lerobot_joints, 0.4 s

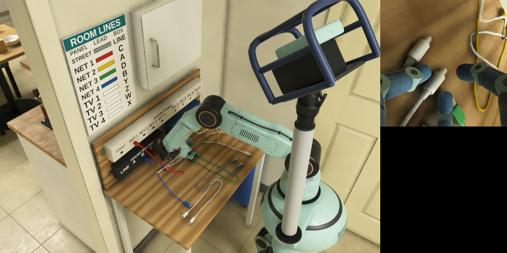R joints -15 62 81 118 -65 30, 551 -52 24, 6 -80 -60, -87 -34 36, 31, tips 0 -24 147, 21 12 147, -18 13 146. Torso joints 301. Base. Camera -186 913 1200, 46 -61 -64, -80 -60 -1
{"j1.pos": -14.6, "j2.pos": 62.3, "j3.pos": 80.9, "j4.pos": 117.7, "j5.pos": -64.7, "j6.pos": 29.5, "grip.pos": 22, "thumb_x.pos": 0.0, "thumb_y.pos": -24.3, "thumb_z.pos": 146.8, "index_x.pos": 21.1, "index_y.pos": 12.4, "index_z.pos": 146.6, "middle_x.pos": -17.9, "middle_y.pos": 12.7, "middle_z.pos": 145.6, "t1.pos": 300.9, "forward.pos": 0.0, "left.pos": 0.0, "turn_left.pos": 0.0}

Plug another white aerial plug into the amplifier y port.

{"j1.pos": -14.7, "j2.pos": 62.4, "j3.pos": 81.2, "j4.pos": 117.4, "j5.pos": -64.7, "j6.pos": 30.0, "grip.pos": 24, "thumb_x.pos": 0.0, "thumb_y.pos": -24.4, "thumb_z.pos": 146.8, "index_x.pos": 21.3, "index_y.pos": 12.6, "index_z.pos": 147.0, "middle_x.pos": -24.9, "middle_y.pos": 11.3, "middle_z.pos": 147.4, "t1.pos": 300.8, "forward.pos": 0.2, "left.pos": 0.1, "turn_left.pos": 0.0}
